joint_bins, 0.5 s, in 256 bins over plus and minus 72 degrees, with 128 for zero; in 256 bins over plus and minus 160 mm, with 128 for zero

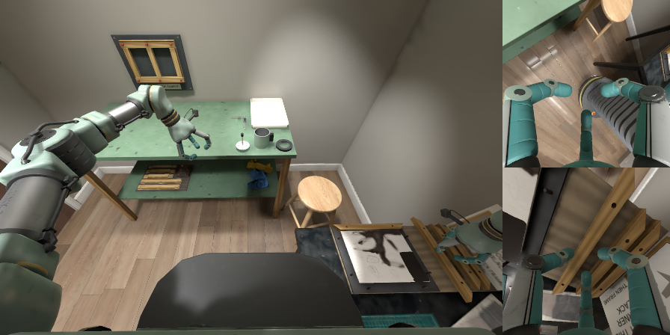R joints 64 84 -103 67 -92 63 -129, 305 -687 805, 0 0 -100, 1 -100 0, 42, tips 0 -29 147, 25 14 146, -25 15 147. L joints 83 32 -84 57 -101 94 -96, 630 195 975, -1 -42 -91, -1 -91 42, 46, tips 0 31 133, 27 -16 133, -27 -15 133. Torso joints 415. Base. Head 0 47. Camera 105 -3 1449, 68 0 -74, -1 -100 0

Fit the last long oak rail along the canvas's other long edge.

123 125 128 124 134 122 127 74 128 128 128 128 128 128 128 128 128 128 128 128 128 128 128 128 83 128 128 128 128 128 128 128 128 128 128 128 128 128 128 128
